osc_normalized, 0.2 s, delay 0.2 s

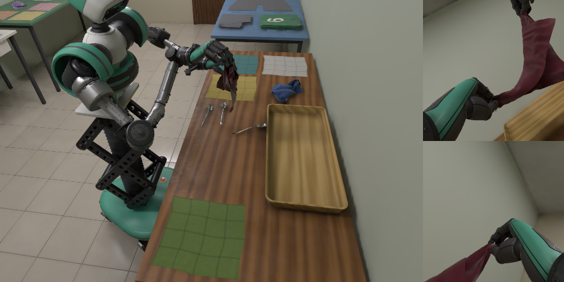R 536 -109 1230, 87 -32 -39, 36 -13 92, 0, tips 14 45 122, 20 55 125, 4 53 123, -13 50 122, -28 52 109. L 527 157 1033, 80 -24 -55, -53 17 -83, 0, tips 18 -51 120, 16 -61 126, 5 -47 122, -13 -49 122, -27 -51 110. Base. Camera 626 -1031 1680, -13 74 -66, 99 15 -3

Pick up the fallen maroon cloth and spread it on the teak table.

[-0.004, 0.107, 0.048, -0.003, -0.011, -0.132, 1.00, 0.000, 0.000, 0.000, 0.000, 0.000, 0.000, 0.000, 0.000, 0.000, 0.000, 0.000, 0.000, 0.000, 0.000, 0.000, -0.015, -0.068, -0.094, 0.010, 0.031, -0.044, 0.99, 0.000, 0.000, 0.000, 0.000, 0.000, 0.000, 0.000, 0.000, 0.000, 0.000, 0.000, 0.000, 0.000, 0.000, 0.000, 0.000, 0.000, 0.000]
